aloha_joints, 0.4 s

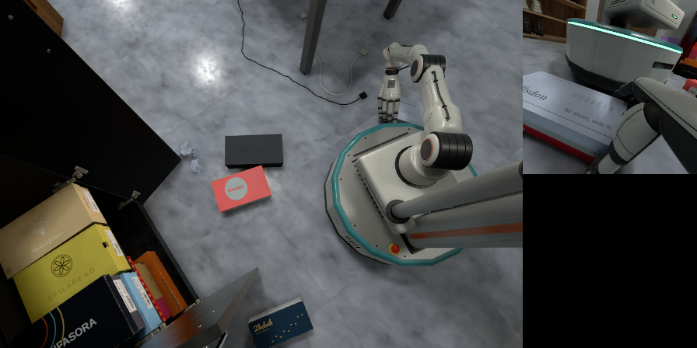R joints 28 95 45 -48 119 162, 406 -273 51, -44 -14 -88, -72 65 25, 136, tips 21 -23 172, 30 154 175, 5 138 178, -17 138 172, -39 131 153. Torso joints 6. Base. Camera 4 635 1468, 25 -7 -97, -39 -92 -3
[0.496, 1.652, 0.787, -0.832, 2.069, 2.829, 1.00, 0.021, -0.023, 0.172, 0.030, 0.154, 0.175, 0.005, 0.138, 0.178, -0.017, 0.138, 0.172, -0.039, 0.131, 0.153, 0.006, 0.000, 0.000, 0.000]

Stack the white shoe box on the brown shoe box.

[0.496, 1.652, 0.787, -0.831, 2.068, 2.830, 0.85, 0.022, 0.023, 0.179, 0.029, 0.129, 0.180, 0.006, 0.124, 0.178, -0.017, 0.142, 0.172, -0.039, 0.142, 0.149, 0.006, 0.000, 0.000, 0.000]
